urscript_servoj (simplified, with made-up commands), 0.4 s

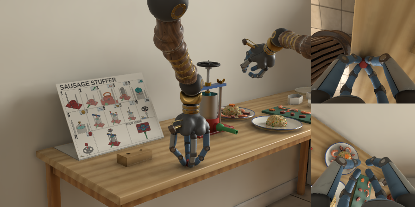R joints 77 -20 -35 109 7 -42 61, 582 -498 249, 70 -37 -61, -41 -91 8, 28, tips 0 -24 179, 24 0 179, 0 24 179, -23 0 179. L joints 51 52 -139 88 41 -52 -62, 434 199 19, 0 0 -100, 70 71 0, 20, tips 0 21 178, 20 1 178, 1 -19 178, -20 0 178. Torso joints 661. Base. Camera -421 1427 591, 62 -75 -24, -77 -64 0
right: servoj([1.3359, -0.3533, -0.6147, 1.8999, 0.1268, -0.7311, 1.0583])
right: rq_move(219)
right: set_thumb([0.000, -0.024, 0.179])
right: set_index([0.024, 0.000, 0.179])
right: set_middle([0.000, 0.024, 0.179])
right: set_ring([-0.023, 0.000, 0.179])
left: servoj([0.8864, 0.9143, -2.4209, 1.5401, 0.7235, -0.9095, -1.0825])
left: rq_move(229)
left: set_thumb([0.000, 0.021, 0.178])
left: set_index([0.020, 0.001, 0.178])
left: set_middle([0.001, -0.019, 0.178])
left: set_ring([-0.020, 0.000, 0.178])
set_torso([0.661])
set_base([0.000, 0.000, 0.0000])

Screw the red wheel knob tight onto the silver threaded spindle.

right: servoj([1.3357, -0.3535, -0.6142, 1.8999, 0.1276, -0.7310, 1.0579])
right: set_thumb([0.000, -0.023, 0.179])
left: servoj([0.8989, 0.9378, -2.4113, 1.5964, 0.7264, -0.9445, -1.0552])
left: rq_move(248)
left: set_thumb([0.000, 0.003, 0.168])
left: set_index([-0.008, 0.000, 0.161])
left: set_middle([0.000, 0.008, 0.161])
left: set_ring([0.007, 0.000, 0.161])
set_base([0.000, 0.000, -0.0001])
